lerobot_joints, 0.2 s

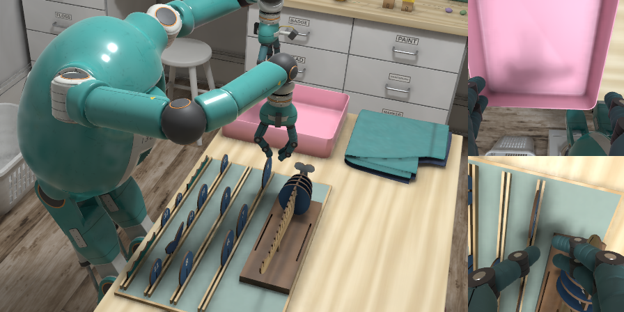R joints 112 45 -73 89 99 -93 54, 504 -48 138, 1 1 -100, 96 26 1, 12, tips 0 -15 145, 12 14 147, -12 15 146. L joints 78 85 -28 124 -71 109 -28, 373 287 189, 1 0 -100, 0 -100 0, 126, tips 0 75 145, 12 -74 147, -12 -74 147. Torso joints 439. Base. Camera 830 -1384 1062, -25 78 -57, 94 33 4
{"right_j1.pos": 111.9, "right_j2.pos": 44.7, "right_j3.pos": -72.9, "right_j4.pos": 89.4, "right_j5.pos": 99.4, "right_j6.pos": -93.2, "right_j7.pos": 54.3, "right_grip.pos": 10, "right_thumb_x.pos": 0.0, "right_thumb_y.pos": -15.1, "right_thumb_z.pos": 144.9, "right_index_x.pos": 11.5, "right_index_y.pos": 14.4, "right_index_z.pos": 146.7, "right_middle_x.pos": -11.5, "right_middle_y.pos": 14.6, "right_middle_z.pos": 146.4, "left_j1.pos": 77.5, "left_j2.pos": 85.0, "left_j3.pos": -28.3, "left_j4.pos": 123.7, "left_j5.pos": -71.5, "left_j6.pos": 109.4, "left_j7.pos": -27.9, "left_grip.pos": 100, "left_thumb_x.pos": 0.0, "left_thumb_y.pos": 75.1, "left_thumb_z.pos": 145.4, "left_index_x.pos": 11.5, "left_index_y.pos": -74.0, "left_index_z.pos": 146.6, "left_middle_x.pos": -11.5, "left_middle_y.pos": -74.0, "left_middle_z.pos": 146.6, "t1.pos": 438.8, "forward.pos": 0.0, "left.pos": 0.0, "turn_left.pos": 0.0}

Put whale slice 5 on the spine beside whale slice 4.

{"right_j1.pos": 111.8, "right_j2.pos": 43.0, "right_j3.pos": -73.5, "right_j4.pos": 90.7, "right_j5.pos": 99.1, "right_j6.pos": -92.1, "right_j7.pos": 68.7, "right_grip.pos": 10, "right_thumb_x.pos": 0.0, "right_thumb_y.pos": -14.3, "right_thumb_z.pos": 144.9, "right_index_x.pos": 11.5, "right_index_y.pos": 14.5, "right_index_z.pos": 146.6, "right_middle_x.pos": -11.5, "right_middle_y.pos": 14.8, "right_middle_z.pos": 146.3, "left_j1.pos": 77.5, "left_j2.pos": 85.0, "left_j3.pos": -28.3, "left_j4.pos": 123.8, "left_j5.pos": -71.4, "left_j6.pos": 109.3, "left_j7.pos": -27.9, "left_grip.pos": 100, "left_thumb_x.pos": 0.0, "left_thumb_y.pos": 75.1, "left_thumb_z.pos": 145.4, "left_index_x.pos": 11.5, "left_index_y.pos": -74.0, "left_index_z.pos": 146.6, "left_middle_x.pos": -11.5, "left_middle_y.pos": -74.0, "left_middle_z.pos": 146.6, "t1.pos": 438.7, "forward.pos": -0.1, "left.pos": 0.0, "turn_left.pos": 0.0}
